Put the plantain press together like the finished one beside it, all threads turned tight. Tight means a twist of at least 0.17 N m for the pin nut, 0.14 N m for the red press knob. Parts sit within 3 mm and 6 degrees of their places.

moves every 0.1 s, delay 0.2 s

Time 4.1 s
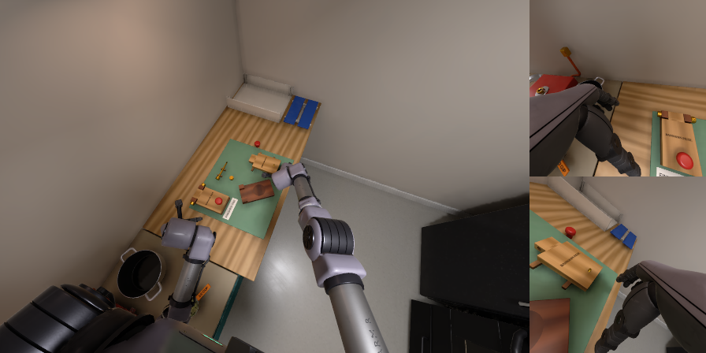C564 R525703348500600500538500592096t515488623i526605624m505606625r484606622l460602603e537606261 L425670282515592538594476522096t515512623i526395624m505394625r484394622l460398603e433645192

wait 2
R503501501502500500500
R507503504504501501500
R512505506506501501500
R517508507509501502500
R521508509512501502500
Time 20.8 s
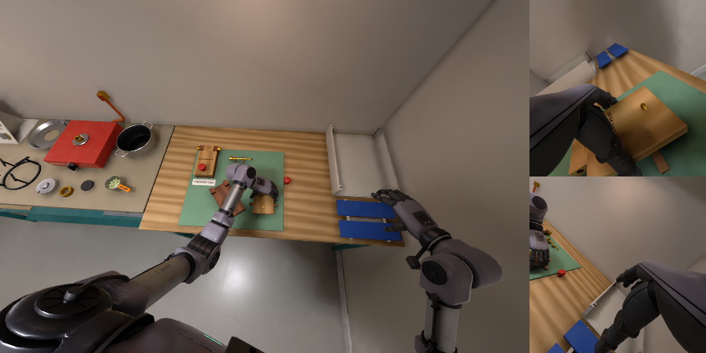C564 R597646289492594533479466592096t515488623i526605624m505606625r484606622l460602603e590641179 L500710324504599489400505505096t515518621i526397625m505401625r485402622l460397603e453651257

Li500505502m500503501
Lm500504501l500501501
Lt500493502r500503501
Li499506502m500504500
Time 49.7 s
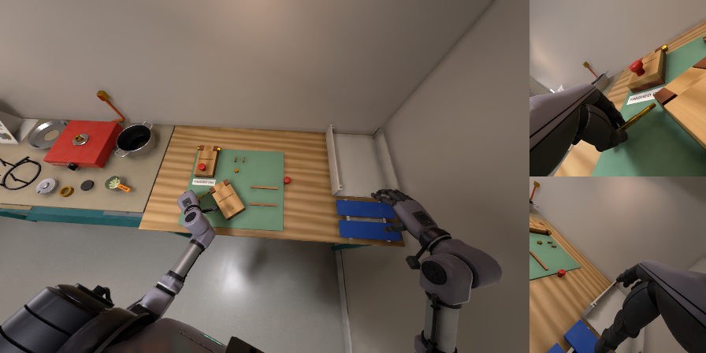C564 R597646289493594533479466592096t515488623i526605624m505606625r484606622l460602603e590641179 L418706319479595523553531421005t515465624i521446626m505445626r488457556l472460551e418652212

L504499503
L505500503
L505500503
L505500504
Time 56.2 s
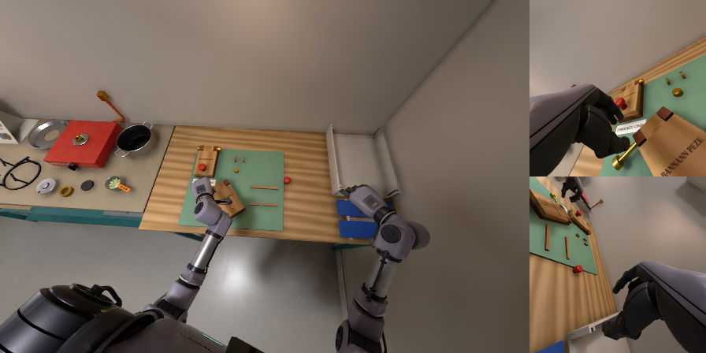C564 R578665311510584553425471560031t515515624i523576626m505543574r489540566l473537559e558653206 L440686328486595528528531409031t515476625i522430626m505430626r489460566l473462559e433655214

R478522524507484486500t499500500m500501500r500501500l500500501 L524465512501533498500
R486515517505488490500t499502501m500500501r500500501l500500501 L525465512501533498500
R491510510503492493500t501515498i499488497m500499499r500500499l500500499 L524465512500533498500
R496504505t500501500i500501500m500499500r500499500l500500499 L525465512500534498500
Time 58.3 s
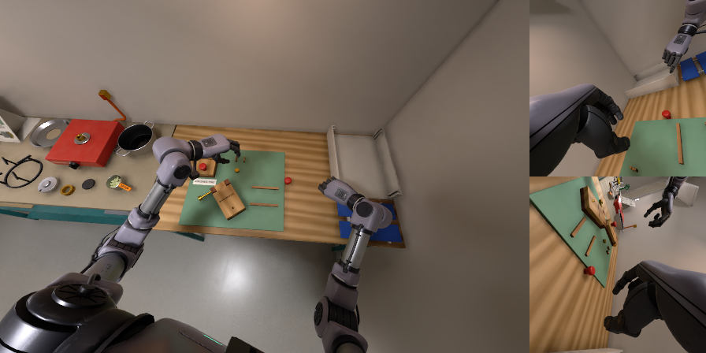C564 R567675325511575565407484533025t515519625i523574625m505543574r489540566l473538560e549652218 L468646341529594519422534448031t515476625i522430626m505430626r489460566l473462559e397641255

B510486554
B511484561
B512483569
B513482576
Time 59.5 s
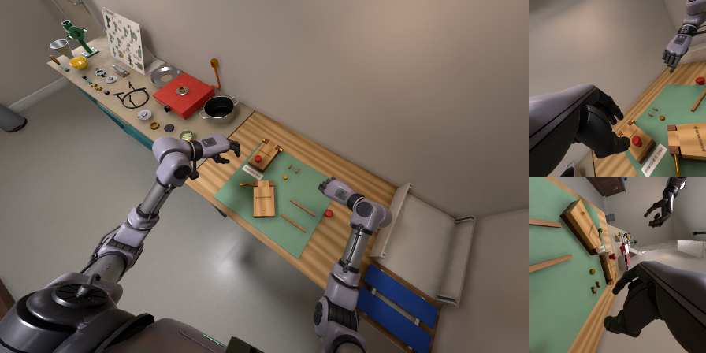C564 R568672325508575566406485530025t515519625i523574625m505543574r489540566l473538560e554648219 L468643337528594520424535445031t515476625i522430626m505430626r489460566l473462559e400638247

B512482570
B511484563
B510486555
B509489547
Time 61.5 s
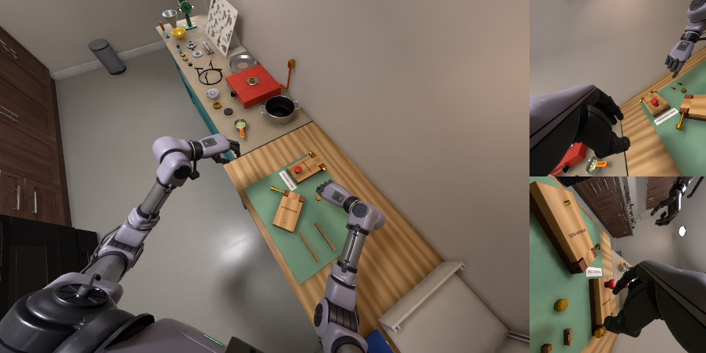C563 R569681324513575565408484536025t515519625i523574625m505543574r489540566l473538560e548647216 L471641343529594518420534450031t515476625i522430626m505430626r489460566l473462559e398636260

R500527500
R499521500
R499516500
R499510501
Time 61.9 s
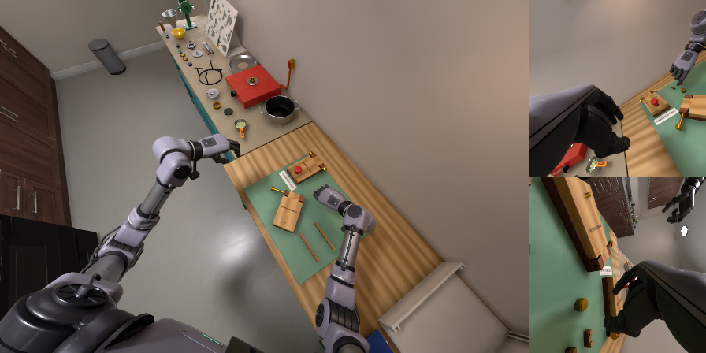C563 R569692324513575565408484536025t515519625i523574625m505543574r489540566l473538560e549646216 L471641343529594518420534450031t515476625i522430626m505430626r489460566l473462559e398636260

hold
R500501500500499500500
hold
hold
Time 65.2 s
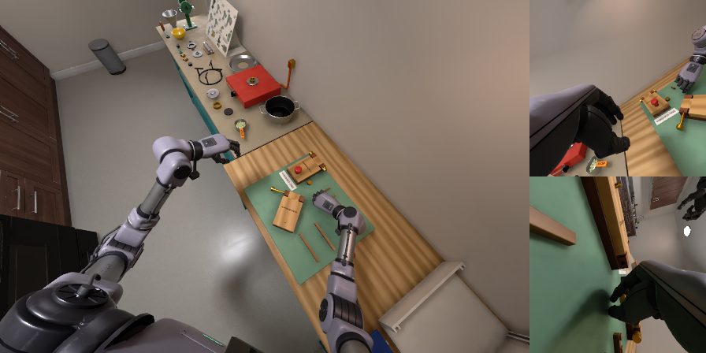C563 R569706324512575565408484535000t515539625i521556626m505543574r489540566l473538560e552645219 L471641343529594518420534450031t515476625i522430626m505430626r489460566l473462559e398636260

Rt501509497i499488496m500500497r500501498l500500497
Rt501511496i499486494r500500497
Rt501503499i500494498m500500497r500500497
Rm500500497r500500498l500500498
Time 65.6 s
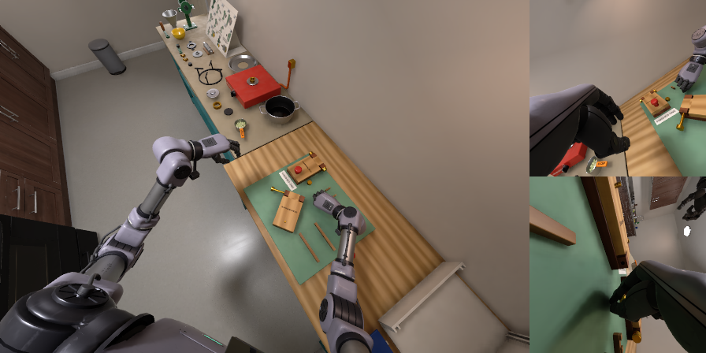C563 R569706324512575565408484535000t514543624i521552626m505543572r489540565l473538558e552645219 L471641343529594518420534450031t515476625i522430626m505430626r489460566l473462559e398636260

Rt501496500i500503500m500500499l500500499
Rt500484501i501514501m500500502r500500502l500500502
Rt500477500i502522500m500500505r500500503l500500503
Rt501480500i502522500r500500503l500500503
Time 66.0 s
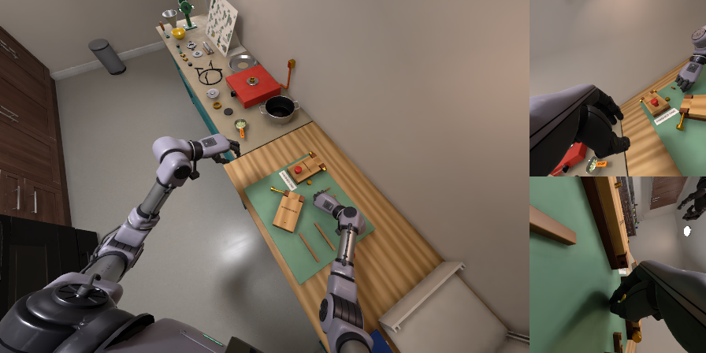C563 R569706324512575565408485535000t514541624i521553626m505543570r489540563l473538556e552645219 L471641343529594518420534450031t515476625i522430626m505430626r489460566l473462559e398636260

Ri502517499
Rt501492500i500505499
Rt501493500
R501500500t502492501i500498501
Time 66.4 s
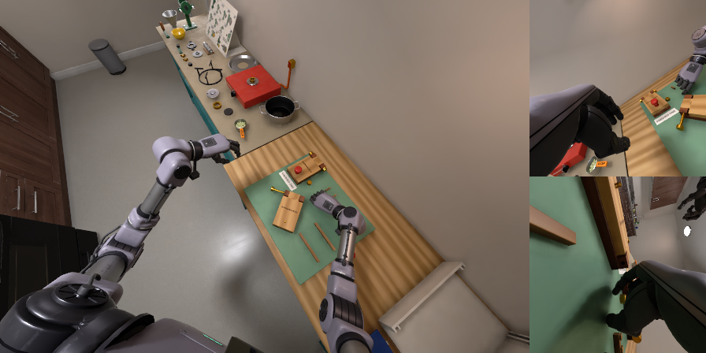C563 R569706324512575565408485535022t514523624i523576625m505543574r489540566l473538559e552645219 L471641343529594518420534450031t515476625i522430626m505430626r489460566l473462559e398636260

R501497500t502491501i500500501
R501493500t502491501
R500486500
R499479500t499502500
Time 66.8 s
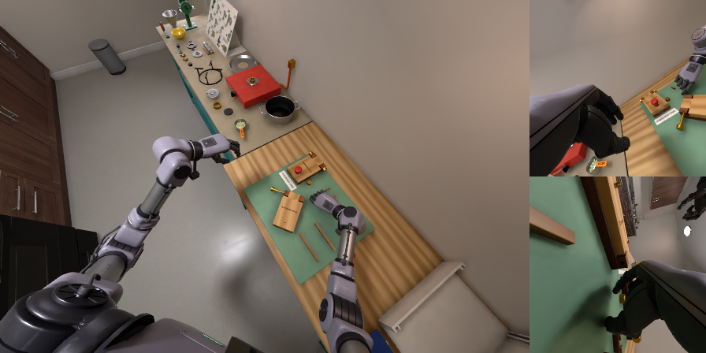C563 R569705324513575565408485535030t516515624i523576626m505543574r489540566l473538559e551645219 L471641343529594518420534450031t515476625i522430626m505430626r489460566l473462559e398636260

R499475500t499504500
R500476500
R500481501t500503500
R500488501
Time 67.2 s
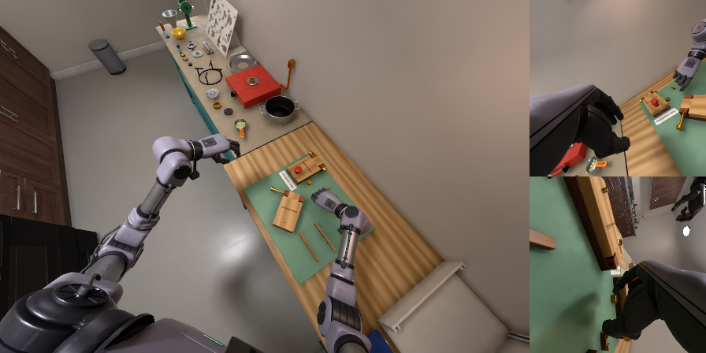C563 R569697324512575565408485535030t515515625i523576626m505543574r489540566l473538559e550646217 L471641343529594518420534450031t515476625i522430626m505430626r489460566l473462559e398636260

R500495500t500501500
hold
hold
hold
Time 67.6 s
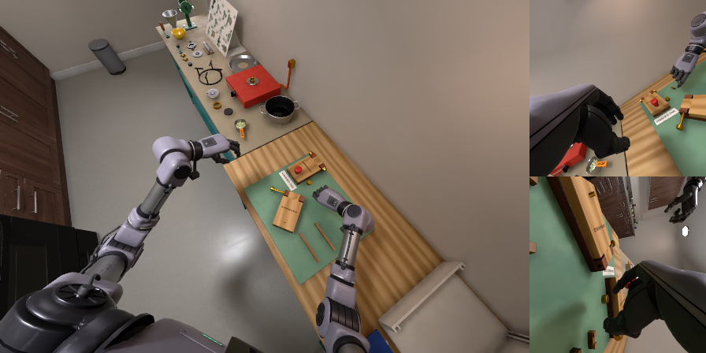C563 R569692324512575565408485535028t515517625i523576626m505543574r489540566l473538559e549646216 L471641343529594518420534450031t515476625i522430626m505430626r489460566l473462559e398636260

R499500500500498500500t500502500i500498500
R497500500500496500500t500504499i500495499m500500499
R495499501500493500500t500508499i499491499m500500497r500500498l500500498
R493499501500491500500t500501500i500501500m500501500r500500501l500500501
R491498501501487500500m500500501r500500501l500500501
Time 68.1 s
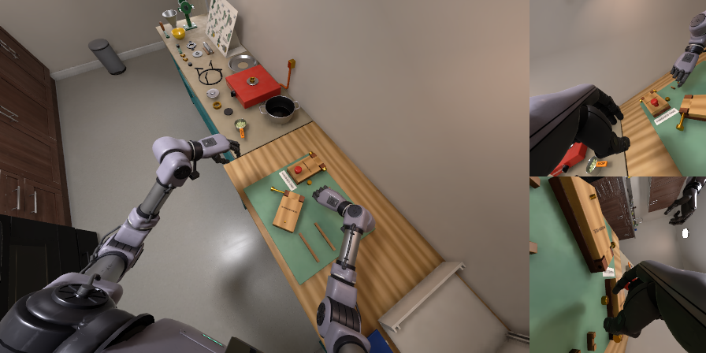C563 R568692324510575565407485532024t515519624i523572625m505543574r489540566l473538559e550646218 L471641343529594518420534450031t515476625i522430626m505430626r489460566l473462559e398636260

R489499500500484500500r500500501l500500501
R488498500500483500500i500501500
R488498501500483500500t500499500
R489499501500485500500
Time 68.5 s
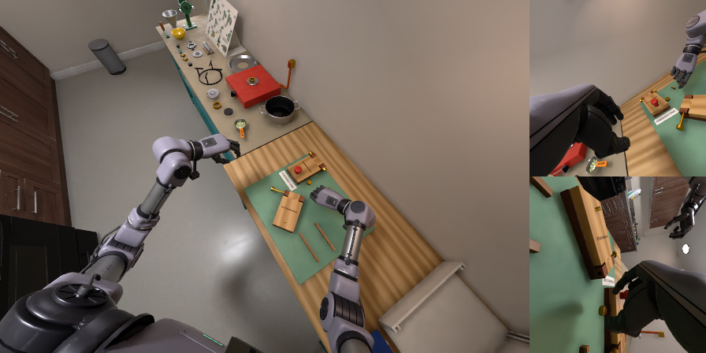C563 R564692324498575566402485514025t515519624i523574626m505543574r489540566l473538560e553643222 L471641343529594518420534450031t515476625i522430626m505430626r489460566l473462559e398636260

R491499501500488500500
R494499500500491500500
R497499500499494500500
R499500500
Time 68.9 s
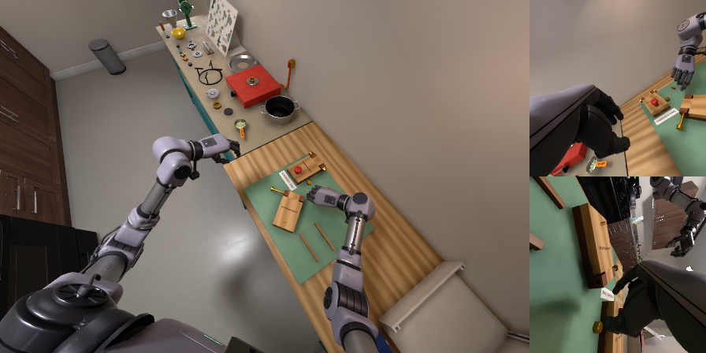C563 R559691324485575565401485494025t515519624i523574626m505543574r489540566l473538560e555640228 L471641343529594518420534450031t515476625i522430626m505430626r489460566l473462559e398636260

hold
hold
B501500500
B510499504
B524496511
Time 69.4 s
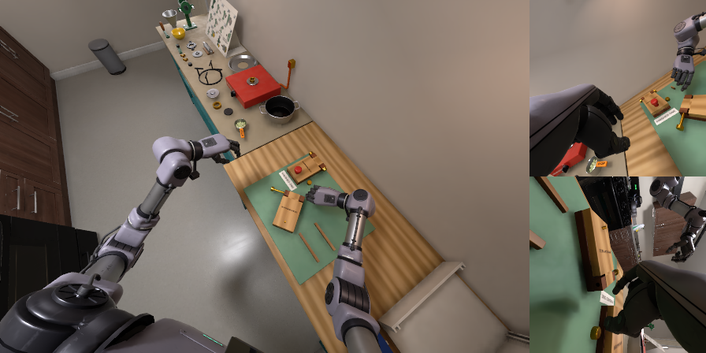C563 R559691324483575564402485491025t515519624i523574626m505543574r489540566l473538560e556640229 L471641343529594518420534450031t515476625i522430626m505430626r489460566l473462559e398636261

B538494518
B543493521
B539494518
B525496512
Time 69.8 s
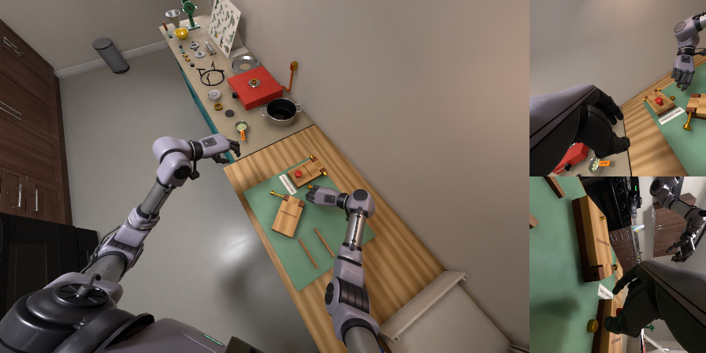C564 R556695323481575563402485489025t515519624i523574626m505543574r489540566l473538559e556643230 L468644339529594519422535448031t515476625i522430626m505430626r489460566l473462559e397640256

R499501498
R498502497500500501500
hold
hold
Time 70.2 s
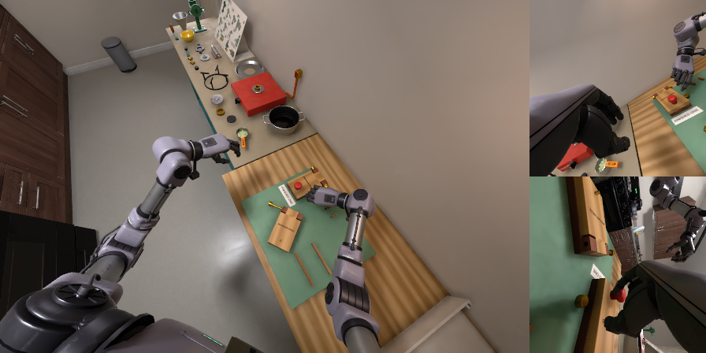C565 R555693319482575564402485490025t515519624i523574626m505543574r489540566l473538559e553642223 L468643337529594518421534450031t515476625i522430626m505430626r489460566l473462559e395639253

hold
hold
R500506500t500501500i500499500
R500513500
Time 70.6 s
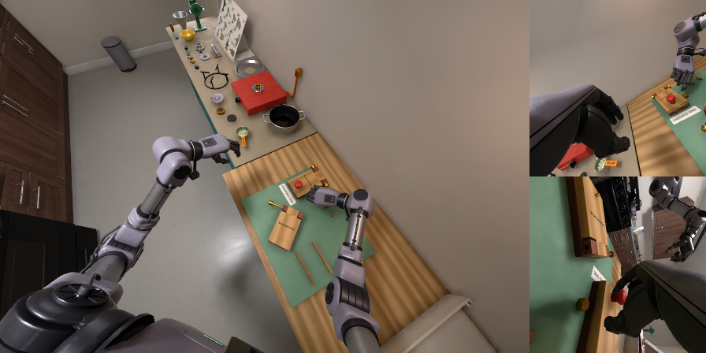C565 R555693319482575564402484490025t515519624i523574626m505543574r489540566l473538559e553642224 L468643337529594518421534450031t515476625i522430626m505430626r489460566l473462559e395638254

R500522500
R500528500
R500527500
R500522499
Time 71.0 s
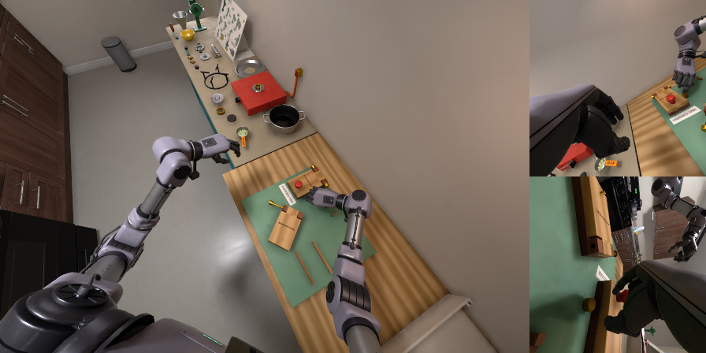C565 R555700319482575564402484490024t515520624i523573626m505543574r489540566l473538559e555640226 L468643337529594518421534450031t515476625i522430626m505430626r489460566l473462559e395638254

R500513499
R500508500
hold
R500502500
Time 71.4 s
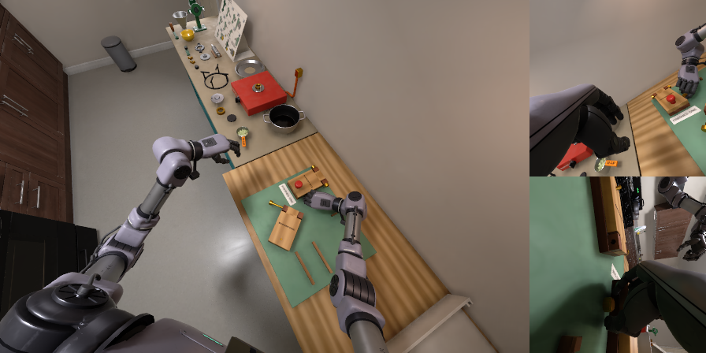C565 R555708319482575564402484490024t515520624i523573626m505543574r489540566l473538559e556638229 L468643337529594518421534450031t515476625i522430626m505430626r489460566l473462559e395638254

Rt500501500i500498500
Rt501504500i500495500
hold
Ri499495500
Rt501504500i500495500
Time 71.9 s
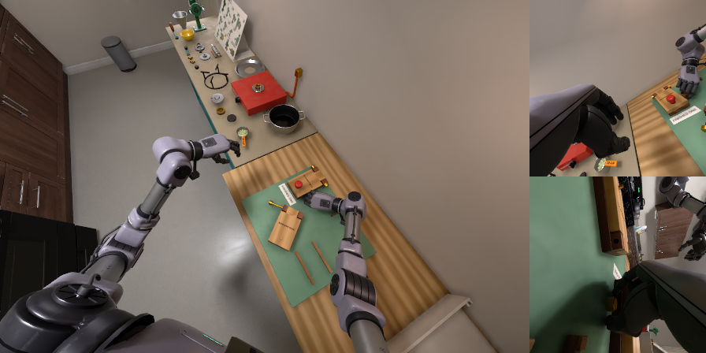C565 R556708319482575564402485490020t514522624i523570626m505543574r489540566l473538559e556638229 L468643337529594518421534450031t515476625i522430626m505430626r489460566l473462559e395638254

Rt501504500i500495500
Rt501505500i499495500
Rt501505500i499494500
Rt501505500i500500499
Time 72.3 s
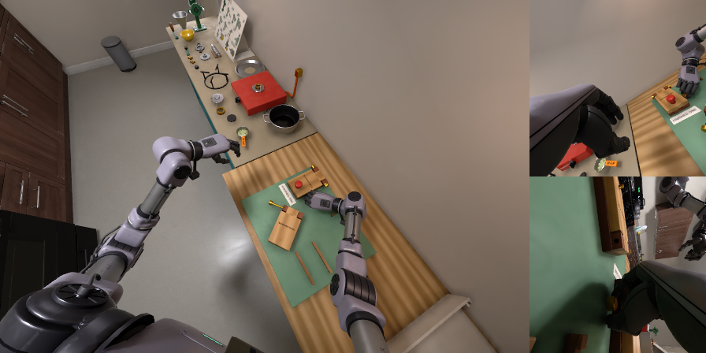C565 R556708319482575564402485490015t514524624i522565626m505543574r489540566l473538559e556638229 L468643337529594518421534450031t515476625i522430626m505430626r489460566l473462559e395638254

Rt501505500i500502500
Rt502503499i500497499
Rt502506498i499491498m500500498r500500499l500500499
Rt502510497i499486496m500500497r500500497l500500497
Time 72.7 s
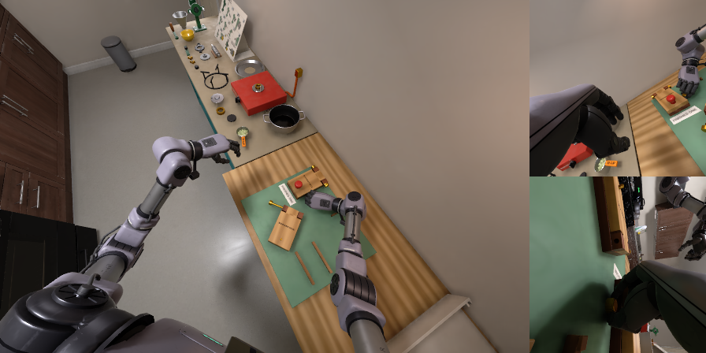C565 R555708319482575564402485490011t513527625i522564626m505543574r489540566l473538559e556638229 L468643337529594518421534450031t515476625i522430626m505430626r489460566l473462559e395638254

Rt502508498i499491498m500500497
Rt502506499i500496499m500500497r500500497
Rm500500497r500500497l500500498
R500500500m500500497l500500498
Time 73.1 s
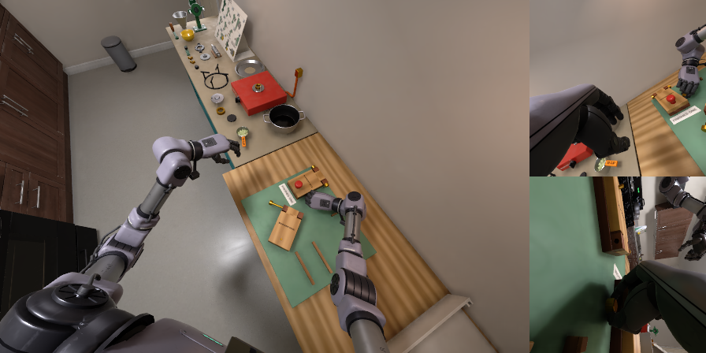C565 R555708319482575564402484490010t514527624i522560625m505543571r489540563l473538557e556638229 L468643337529594518421534450031t515476625i522430626m505430626r489460566l473462559e395638254

Rt501506499m500500497r500501498
hold
Rm500501499r500501499l500501499 Lm500500499
Lt500504501i501495501m500504497
Lt500515502i502483502m500517486
Lt500527501i503472501m500524469
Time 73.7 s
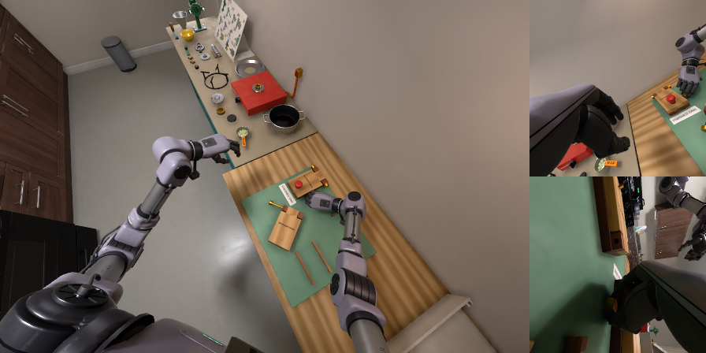C565 R555708319482575564402484490010t514527624i522561626m505544567r488541560l473538554e556638229 L468643337529594518421534450031t515476625i522430626m505431625r489460566l473462559e395638254

Lt500530498i503471498m500522460
Lt500522496m500508468
Lm500500481
Lm500500491
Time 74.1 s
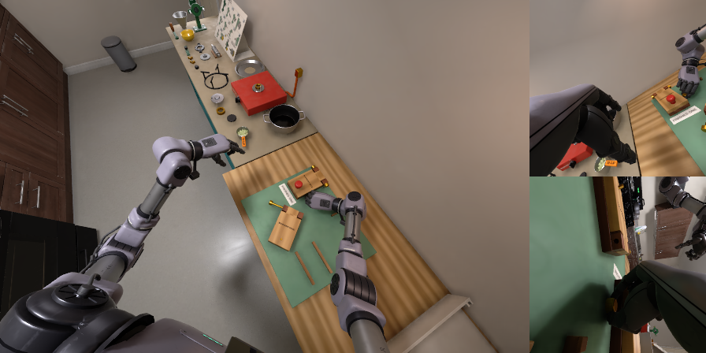C565 R555708319482575564402484490010t514527624i522561626m505544567r488541560l473539554e556638229 L468643337529594518421534450061t515505625i525400626m505457589r489460566l473462559e395638254

Lm500501495
hold
hold
R500498500 L502503500498498500500t500491502i499503501
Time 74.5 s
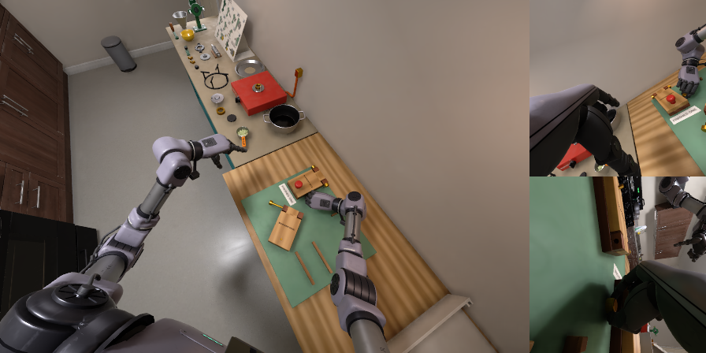C565 R555708319482575564402484490010t514527624i522561626m505544567r488541560l473539554e556638229 L468643337529594518421534450070t515512623i526397625m505456575r489460566l473462559e395638254

R500496500 L505507500495497499500t500487502i499507501
R501492500499501501500 L511513501490494498500t500485501i499510500
R500489500498502503500 L515519502486491498500t500488500i499509499
R500487500497505506500 L520525502481487498500t500490500i499508499
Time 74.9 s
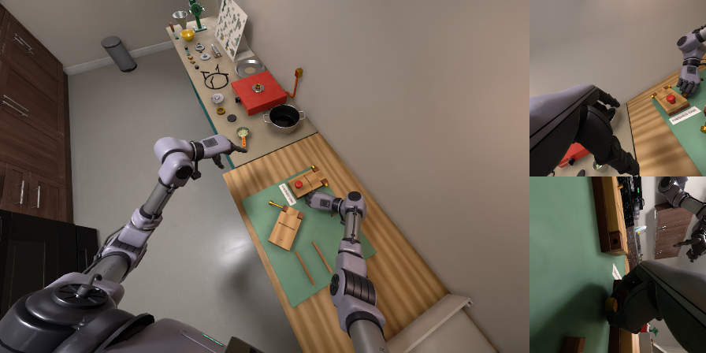C565 R555707319482575564402484490010t514528624i522561626m505544567r488541560l473539554e556639229 L469645337529594515422533446058t515502625i525402627m505457575r489460566l473462559e401641254

R500488498494509510500 L523530501477485497500t500490500i499509500
R500490498491514515500 L525532501475484497500t500489500i499510500
R500492498489517519500t500505499i499494498 L524532501476484497500t500489500i499511500
R500493498488520522500t500507499i499493498m500500499r500500499 L525533501476484497500t500498500i499511500
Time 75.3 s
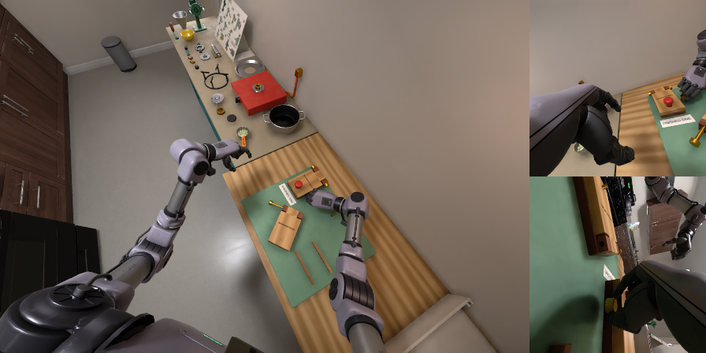C565 R555702318480577560403474501010t514528624i522561626m505544567r488541560l473539554e556641225 L477656337533594493435517426039t515489625i524414626m505457575r489460566l473462559e422648253

R500494497488521523500t501508498i500492497m500500498r500501498l500501499 L525534501476484497500t500499500i499505500
R500495496488521522500t501509498i499491497m500500497l500501498 L524533501476484497500i499504500
R500495497487521523500t502510498i499490497r500501498 L524533501476484497500t500498500
R500494497487521523500t502511497i499489496m500501498r500501498l500501498 L523534500476484497500t500501500i500501500
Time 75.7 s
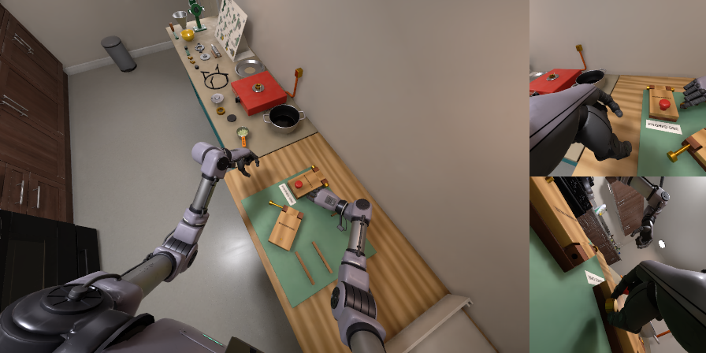C565 R555700317472579554420450533010t513528624i522560625m505544566r488542558l473539554e556644218 L488669336541586470454491412028t515484625i523425626m505457575r489460566l473462559e437649255

R501494497487521523500 L523533501477485497500t500495499i499506499m500500499r500500499l500500499
R500495497488520522500t503511497 L520529500480486498500t500499500i500501500m500500499r500499500l500501500
R500495497488520522500m500500499 L516523500484488498500t500497500i500502500l500501500
R500495496487520522500 L511517500488492499500t500500501i500497500m500500501r500500501l500500501
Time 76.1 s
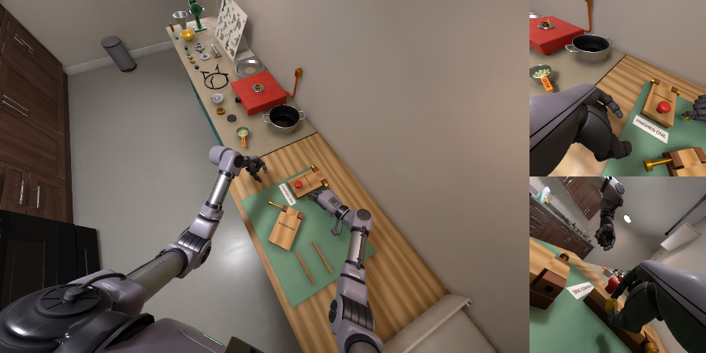C565 R555697316461578549453438563010t512528624i522560625m505545563r488543556l472540551e554648209 L498682336553570453473461412024t515481624i523429625m505456574r489460566l473462559e446647258

R499496496487521523500 L507511500492495499500m500500501
R499495497487521522500 L503504501
R499495497487521522500 Lt500500499
R500495496487521522500 L500501500
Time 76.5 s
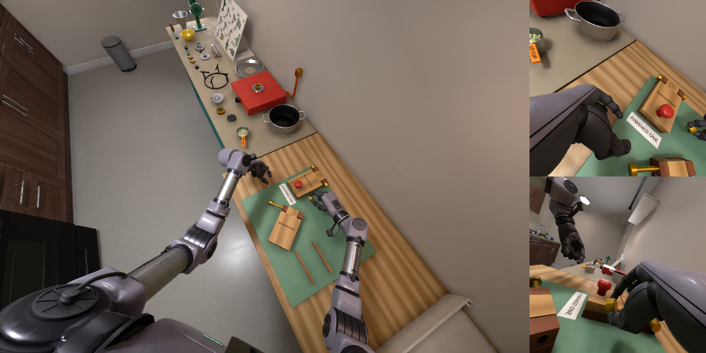C565 R554695314451573548494443582010t513528624i522560625m505545563r488543556l472540551e548651202 L503688335560561448481448417024t515481625i523427625m505457575r489460566l473463560e448646260

R500496496488521522500
R499496497489519520500
R499496498490516517500
R499497498493511512500
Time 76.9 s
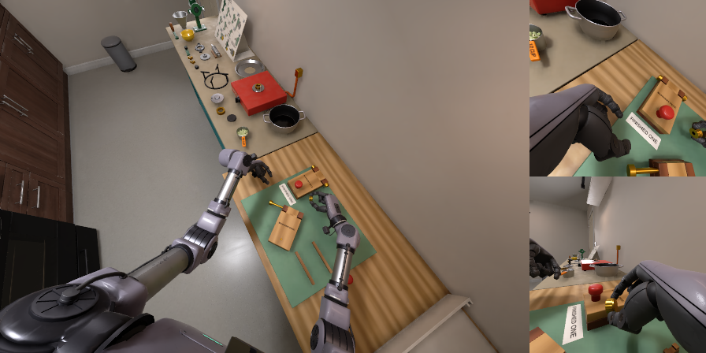C565 R554693313444565551533462586010t513528624i522560625m505545563r488543556l472540551e539653196 L503688335560562449481448416024t515480624i523427625m505456575r489460566l473463560e448646260

R500498499496507508500
R500499499498504504500t502507499i499493498
Rt503504499i500496499m500500501
Rm500499502r500499502l500499501
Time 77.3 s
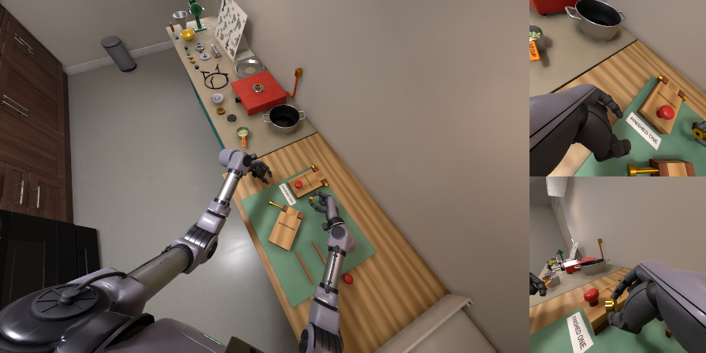C565 R554692312441561553551476583010t513528624i522560625m505545563r488543556l472540551e534653195 L503688335560562449481449416024t515480624i523427625m505456575r489460566l473463560e448646260

Rt502505499m500499503l500499502
Rr500499502 B499500499
B490501496
B475504490
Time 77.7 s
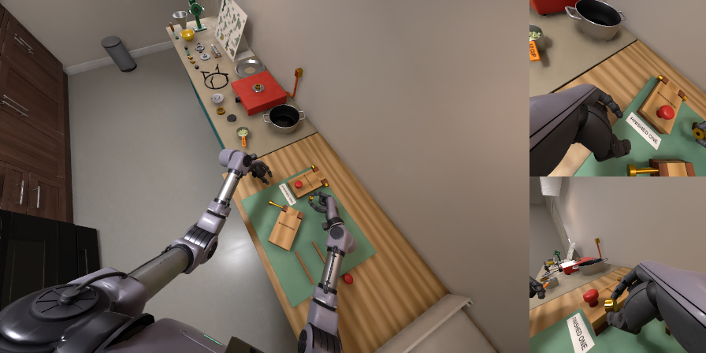C565 R554692312441561554551477583011t514527624i522560626m505544565r488542558l472539552e534653195 L503688335560562449481449416024t515480624i523427625m505456575r489460566l473463560e448646260

B461506485
B456507482
B461506484
B476504490
